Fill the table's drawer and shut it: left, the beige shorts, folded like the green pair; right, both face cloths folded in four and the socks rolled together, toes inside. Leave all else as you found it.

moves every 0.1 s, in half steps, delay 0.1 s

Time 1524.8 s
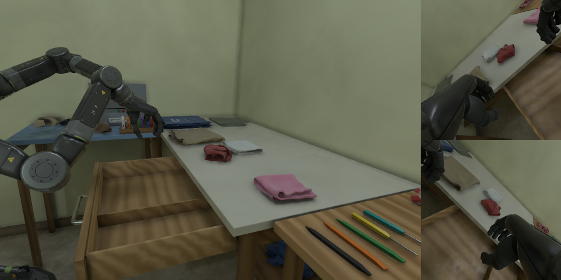C515 R444548453509599505583490555040t515519624i521574625m504574626r487575622l473576609e398558386 L423548503510599502403511477025t515473624i521433625m504433625r488433622l472431609e326486535

Re528446438
Re524440443
Re521438448
Re517434453
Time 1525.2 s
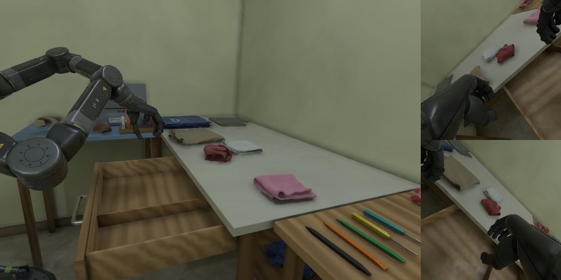C515 R444548453509599505583490554040t515519624i521574625m504574626r487575622l473576609e404547374 L423548503510599502403510477025t515473624i521433625m504433625r488433622l472431609e326486535

Re515434458
Re510430463
R498498499e508430468
Re503426473
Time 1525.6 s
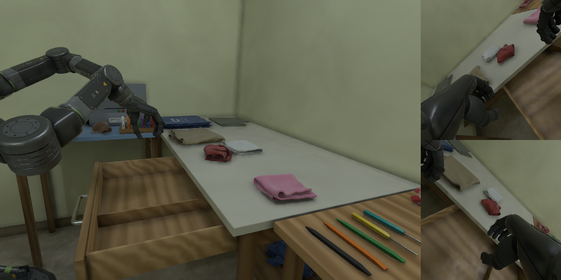C515 R444548453509599505583490554040t515519624i521574625m504574626r487575622l473576609e407533364 L423548503510599502403510477025t515473624i521433625m504433625r488433622l472431609e326486535

Re501428478
Re498428481
Re495428487 L498498499
Re492428490
